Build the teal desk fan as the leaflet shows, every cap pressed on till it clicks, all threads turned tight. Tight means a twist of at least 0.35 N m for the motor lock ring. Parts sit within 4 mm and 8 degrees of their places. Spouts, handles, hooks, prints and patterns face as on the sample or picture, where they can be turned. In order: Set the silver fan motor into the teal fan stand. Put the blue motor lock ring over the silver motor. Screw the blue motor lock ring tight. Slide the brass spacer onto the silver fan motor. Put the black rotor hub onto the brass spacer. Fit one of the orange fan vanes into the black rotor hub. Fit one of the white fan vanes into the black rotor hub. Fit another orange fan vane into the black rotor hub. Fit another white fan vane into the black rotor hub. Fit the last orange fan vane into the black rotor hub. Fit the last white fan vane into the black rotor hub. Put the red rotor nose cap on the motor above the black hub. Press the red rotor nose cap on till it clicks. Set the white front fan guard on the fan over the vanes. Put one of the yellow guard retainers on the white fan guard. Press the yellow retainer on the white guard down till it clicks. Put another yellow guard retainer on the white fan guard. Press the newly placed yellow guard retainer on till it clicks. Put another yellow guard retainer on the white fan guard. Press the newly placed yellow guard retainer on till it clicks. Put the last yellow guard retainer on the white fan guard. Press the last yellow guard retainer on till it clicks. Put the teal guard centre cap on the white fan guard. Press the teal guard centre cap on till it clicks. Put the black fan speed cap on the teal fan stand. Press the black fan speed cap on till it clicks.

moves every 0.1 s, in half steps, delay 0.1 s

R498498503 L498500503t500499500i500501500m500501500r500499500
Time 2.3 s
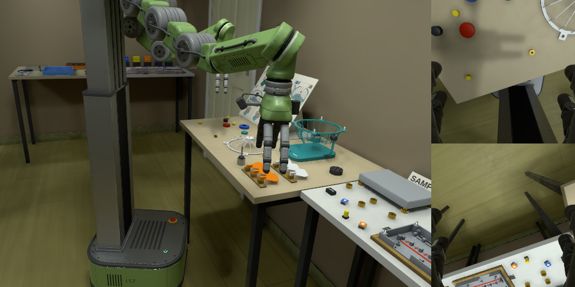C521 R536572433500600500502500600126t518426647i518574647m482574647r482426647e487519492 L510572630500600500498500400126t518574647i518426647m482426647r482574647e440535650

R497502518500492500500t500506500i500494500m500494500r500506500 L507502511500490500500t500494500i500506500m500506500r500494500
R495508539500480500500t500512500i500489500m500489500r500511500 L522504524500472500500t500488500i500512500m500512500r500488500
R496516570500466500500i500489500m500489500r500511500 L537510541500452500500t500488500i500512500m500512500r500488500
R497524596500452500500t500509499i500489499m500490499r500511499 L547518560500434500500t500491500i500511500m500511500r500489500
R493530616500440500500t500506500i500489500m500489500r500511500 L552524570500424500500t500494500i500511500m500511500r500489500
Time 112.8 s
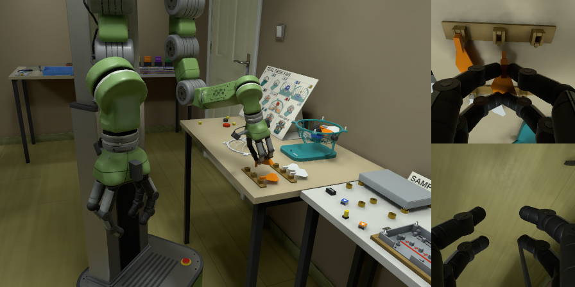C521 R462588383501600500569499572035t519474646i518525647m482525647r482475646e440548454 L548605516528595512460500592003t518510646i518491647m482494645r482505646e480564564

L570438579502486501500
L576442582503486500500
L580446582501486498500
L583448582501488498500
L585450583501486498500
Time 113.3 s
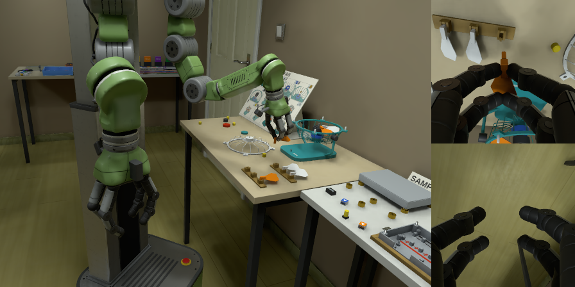C521 R462588383501600500569499572035t519474646i518525647m482525647r482475646e440548454 L568591537527595515450500586003t518510646i518491647m482494646r482505646e490561564

L586456582501486498500
L589460581500486500500
L592462581501486498500
L593466579501486498500
L594474578501486498500
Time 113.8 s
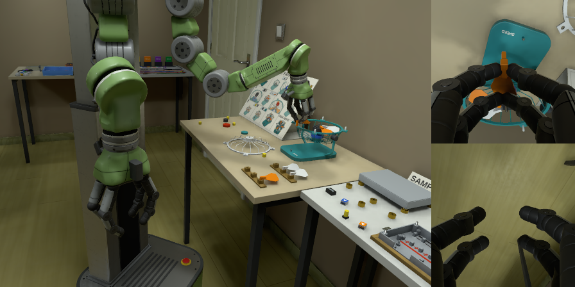C521 R462588383501600500569500572035t519474646i518525647m482525647r482475646e440548454 L591581558524595518439500579003t518510646i518491647m482494646r482505646e508553565

L598480576501486498500
L598492573501486498500
L591504568501486498500
L571520552500488497500
L545528533500492497500
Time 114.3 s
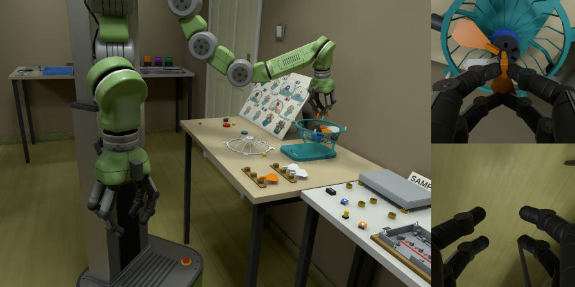C521 R462588383500600500569500572035t519474646i518525647m482525647r482475646e440548454 L615580575521595522430499571003t518510646i518491647m482494646r482505646e528543569

L521522516500496497500
hold
hold
hold
hold
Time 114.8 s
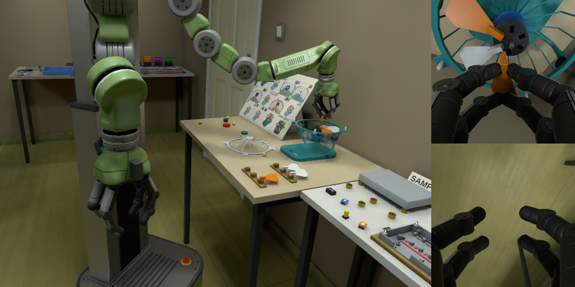C521 R462588383501600500569500572035t519474646i518525647m482525647r482475646e440548454 L618583577522595522429500570003t518510646i518491647m482494646r482505646e529542570

hold
hold
L499500502
hold
hold
hold
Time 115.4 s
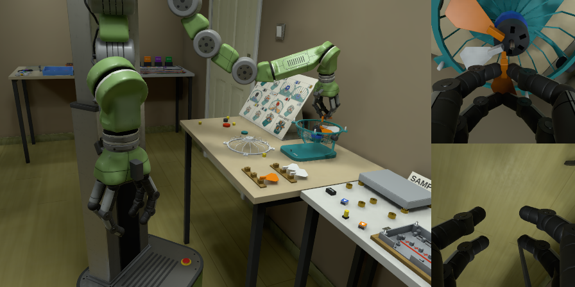C521 R462588383500600500569500572035t519474646i518525647m482525647r482475646e440548454 L618583577522595522429500570003t518510646i518491647m482494646r482505646e529542570

L501506511503504500500
L504516521506508499500
L504526521503508500500
L502530514
L500524510
L499514504
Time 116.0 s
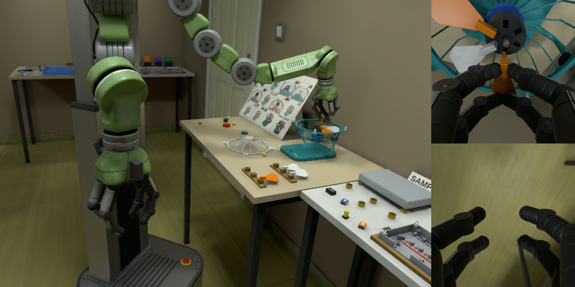C521 R462588383500600500569500572035t519474646i518525647m482525647r482475646e440548454 L619589581523595523432499573003t518510646i518491647m482494646r482505646e529544571

L497506500
L494504498
L496512499
L497520500
hold
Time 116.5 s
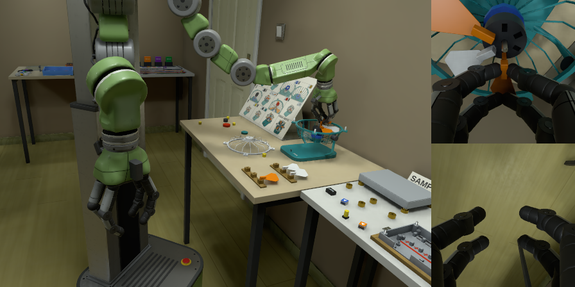C521 R462588383501600500569500572035t519474646i518525647m482525647r482475646e440548454 L619590581524594523432499573002t518510646i518492646m482494646r482505646e528544572

hold
hold
L496502502
L494486501
L495472496
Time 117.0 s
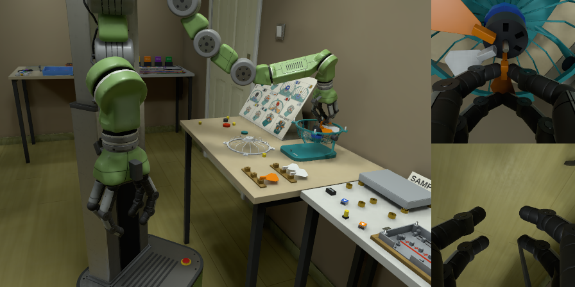C521 R462588383500600500569500572035t519474646i518525647m482525647r482475646e440548454 L619590581523595523432499573003t518510646i518492646m482494646r482505646e528544572

L496462492500496500500
L494468485497494500500
L492478481497492500500
L494488485497494500500
L496494495
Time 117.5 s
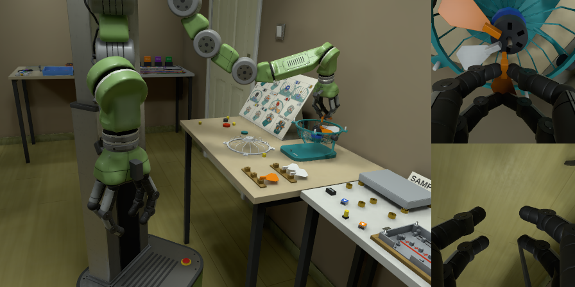C521 R462588383501600500569500572035t519474646i518525647m482525647r482475646e440548454 L618583578522595523429500570003t518510646i518492646m482494646r482505646e529542570

hold
hold
hold
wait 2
L498498503
hold
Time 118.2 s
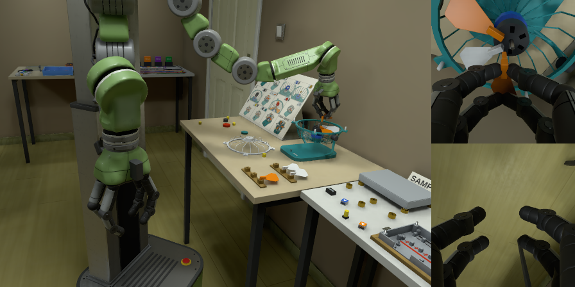C521 R462588383500600500569500572035t519474646i518525647m482525647r482475646e440548454 L618583577522595522429500570003t518510646i518492646m482494646r482505646e529542570

hold
L497498500
hold
L499504507501502498500
L502512517502504497500
L502522520502504497500
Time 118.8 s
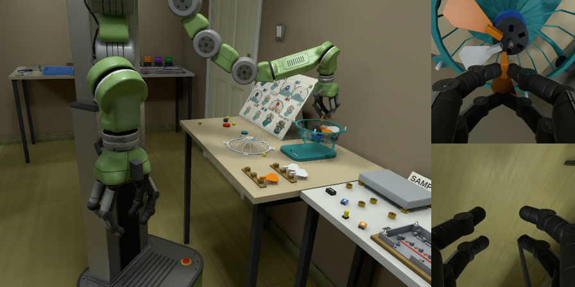C521 R462588383500600500569500572035t519474646i518525647m482525647r482475646e440548454 L618584579523595523429500571003t518510646i518492646m482494646r482505646e529543571

L501528516
L500526510
L501518506
L499510502
L496504499
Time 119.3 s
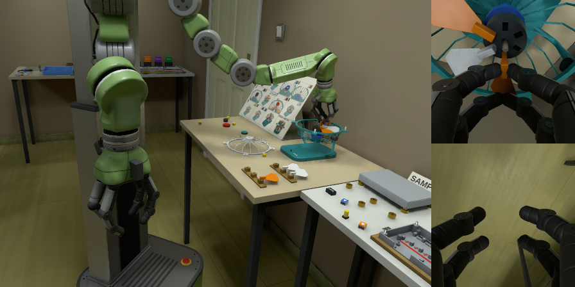C521 R462588383500600500569500572035t519474646i518525647m482525647r482475646e440548454 L619590581524594523430500572003t518510646i518492646m482494646r482505646e528544571

L496506499
L497516500
L499518502
hold
L499500502
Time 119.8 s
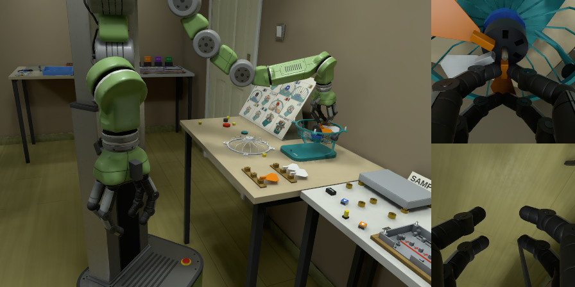C521 R462588383500600500569500572035t519474646i518525647m482525647r482475646e440548454 L619592581524594523430500572003t518510646i518492646m482494646r482505646e527545571

hold
hold
hold
L499500502
Lt500493497i500511495m500508496r500491496
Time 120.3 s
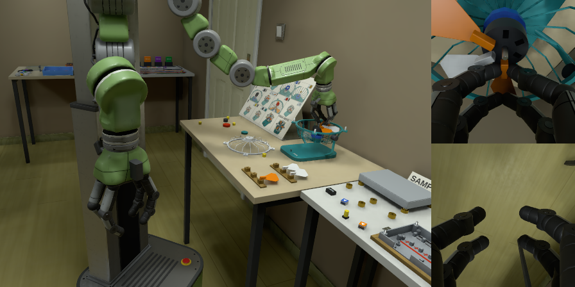C521 R462588383500600500569500572035t519474646i518525647m482525647r482475646e440548454 L618592581524594523430500572003t518510646i518492646m482494646r482505646e527545571

L499502502t500498499i500504499m500503499r500497499
Lt500501500i500499500m500499500r500501500
Lt500501500m500499500
Lt500501500i500498500m500498500r500502500
Lt500502500i500497500m500498500r500502500
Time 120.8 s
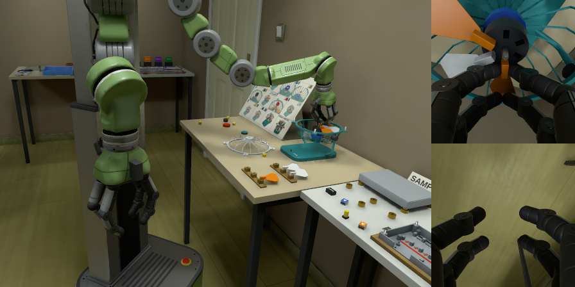C521 R462588383500600500569500572035t519474646i518525647m482525647r482475646e440548454 L618592581524594523430500572006t518512647i518491646m482492646r482507646e527545571

L499496502t500503500i500495501m500497500r500503500
L499486502i500495501
L499476502t500501500i500496501
L497468500i500498500m500497500r500504500
L497466500m500496500r500504500
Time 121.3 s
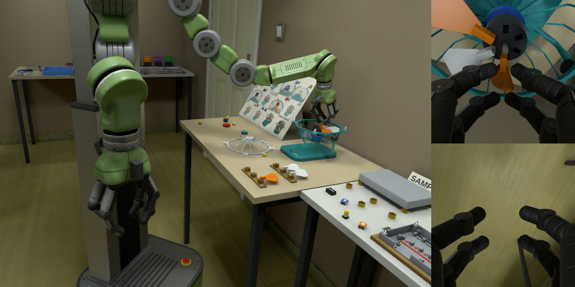C521 R462588383500600500569500572035t519474646i518525647m482525647r482475646e440548454 L618589581524594523430500572013t518515647i518486647m482489646r482510646e528544571

L499476502r500504501
Lm500498501
hold
Lr500501500
L496496499t500501500i500498500m500498500r500502500
L481482488500504500500
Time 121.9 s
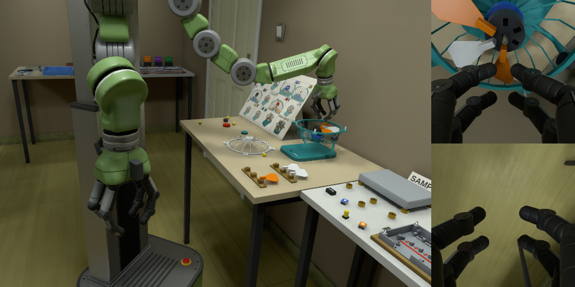C521 R462588383500600500569500572035t519474646i518525647m482525647r482475646e440548454 L618586581524594523430500572014t518515647i518485647m482485647r482515647e528544571

L461470472500508500500
L434476451500512500500t500501500
L415490434499514502500
L403506422499514502500
L406516419499514502500
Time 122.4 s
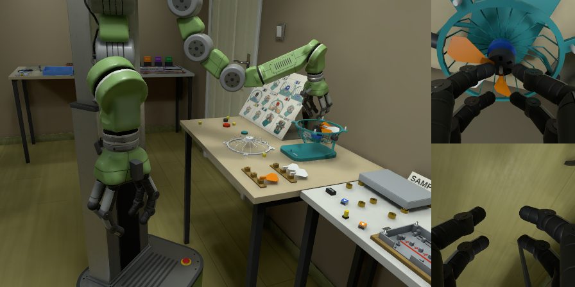C521 R462588383500600500569500572035t519474646i518525647m482525647r482475646e440548454 L602582567526594520438501578017t518516647i518483647m482484647r482516647e515552567

L407526418499516502500
L411532416499516502500
L415538414500516503500
L420542410500516503500
L426548410498516503500
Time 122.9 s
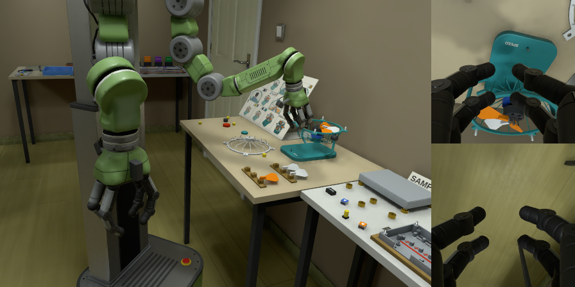C521 R462588383500600500569500572035t519474646i518525647m482525647r482475646e440548454 L580590545528594517450500586017t518516647i518483647m482484647r482516647e496559564

L433554410498516503500
L443560410499516502500
L452562415499516502500
L469556433497512500500
L481544453497510500500
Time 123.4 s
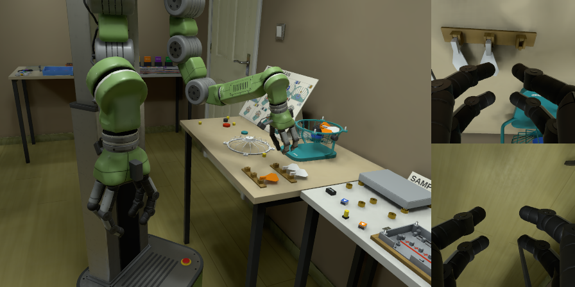C521 R462588383500600500569500572035t519474646i518525647m482525647r482475646e440548454 L566605522529595513461499592017t518516647i518483647m482484647r482516647e489563561

L491524475
hold
hold
hold
hold
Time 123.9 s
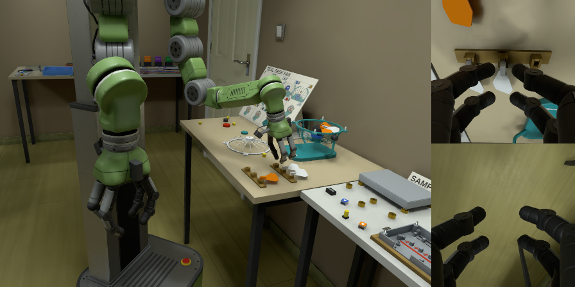C521 R462588383500600500569500572035t519474646i518525647m482525647r482475646e440548454 L565608519529595511464500593017t518516647i518483647m482484647r482516647e489563560

hold
L503500502
hold
hold
hold
L517512508t500498499i500503499m500503499r500496499
